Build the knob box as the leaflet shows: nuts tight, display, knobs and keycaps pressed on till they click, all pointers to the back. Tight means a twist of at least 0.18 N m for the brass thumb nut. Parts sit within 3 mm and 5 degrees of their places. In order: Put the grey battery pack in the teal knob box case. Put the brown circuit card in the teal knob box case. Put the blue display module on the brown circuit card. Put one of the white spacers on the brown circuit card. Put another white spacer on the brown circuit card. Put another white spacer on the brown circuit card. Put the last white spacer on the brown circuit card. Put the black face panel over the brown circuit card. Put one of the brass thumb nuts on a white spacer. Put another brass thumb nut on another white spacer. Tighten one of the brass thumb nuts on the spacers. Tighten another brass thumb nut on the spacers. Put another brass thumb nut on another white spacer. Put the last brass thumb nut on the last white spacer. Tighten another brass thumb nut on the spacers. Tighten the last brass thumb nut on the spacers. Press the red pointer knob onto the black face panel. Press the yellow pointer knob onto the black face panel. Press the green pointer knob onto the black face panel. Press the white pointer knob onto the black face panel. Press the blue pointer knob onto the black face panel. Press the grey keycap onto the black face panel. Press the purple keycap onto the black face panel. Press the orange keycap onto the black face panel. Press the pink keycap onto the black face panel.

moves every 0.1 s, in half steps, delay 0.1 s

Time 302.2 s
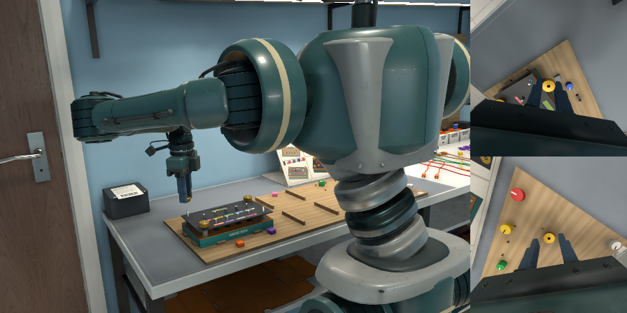C513 R605600578501600500595499470038e650524521 L459587500499600500520500598023e430520435

L504492455499460499500
L502502480499482499500
L501502493
hold
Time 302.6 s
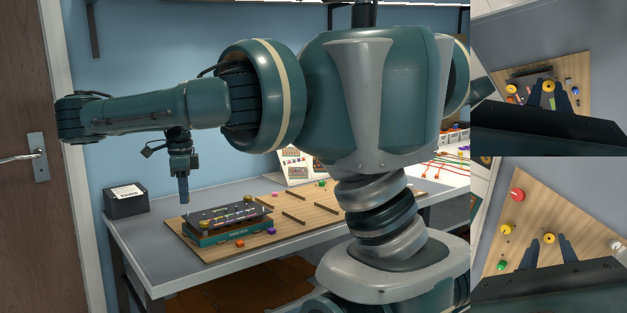C513 R605600578501600500595499470038e650524521 L460585491500600499494501600023e427519426

hold
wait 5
L503516503
L506530503
L504530501
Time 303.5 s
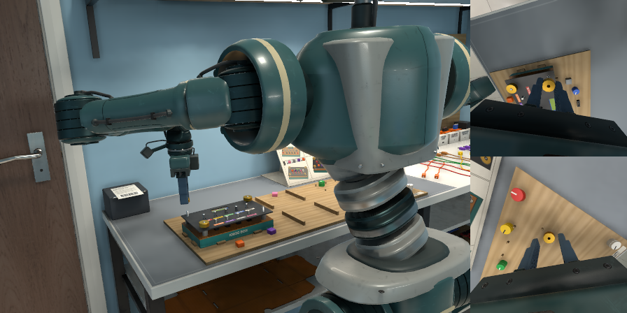C513 R605600578501600500595499470038e650524521 L460586491500600499495501600023e427519426

L503518500
L500510500
L500510500
L500516500
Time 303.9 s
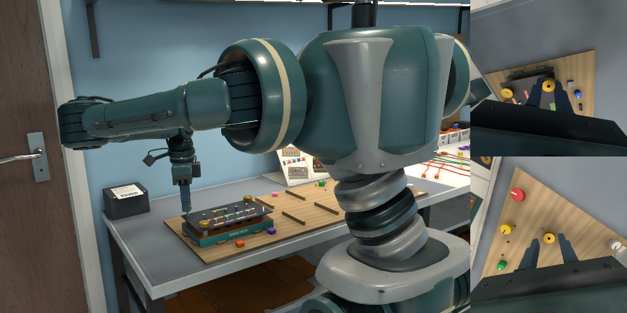C513 R605600578501600500595499470038e650524521 L460591492500600499495501600023e427521427

L500518500
L500512500
hold
hold
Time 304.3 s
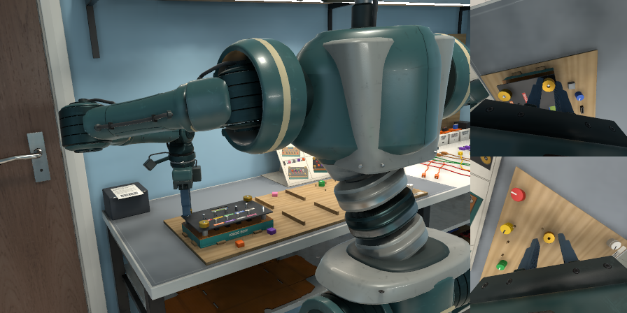C513 R605600578501600500595499470038e650524521 L460593492500600499495501600023e428522427

R498514496
R498526493499500501500
R497530494
R499528499
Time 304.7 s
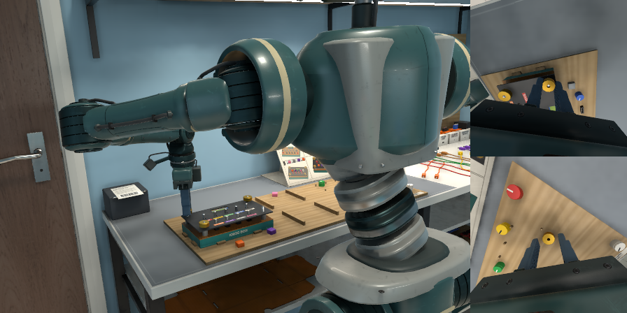C513 R605603577501600500595499470038e649525521 L460593492500600499495501600023e428522427

R500520500
R500510500
hold
hold
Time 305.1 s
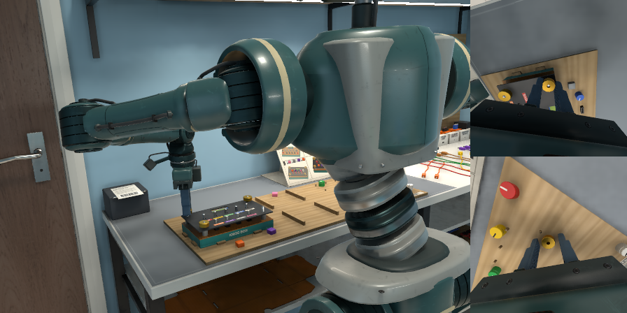C513 R605606577501600500595499470038e649527521 L460593492500600499495501600023e428522427

R499500501500500500462
hold
hold
R500500500
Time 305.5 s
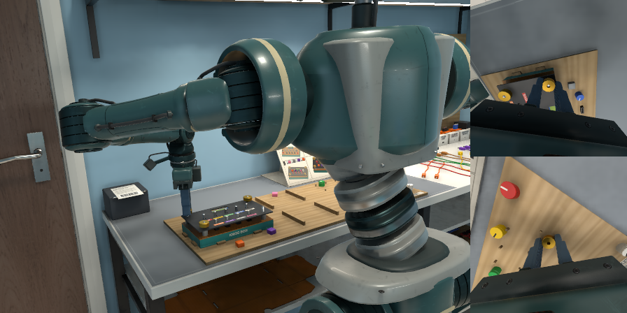C513 R605606577501600500595499470025e649527521 L460593492500600499495501600023e428522427

hold
hold
R500486500
R499474499500498500500
R485470489500492500500
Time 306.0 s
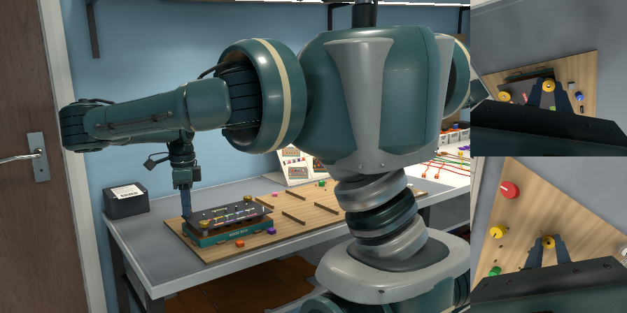C513 R605606577501600500595499470023e649526521 L460593492500600499495501600023e428522427

R469474475500482500500
R442478450500464500500
R419480432500450500500
R407482421499444499500
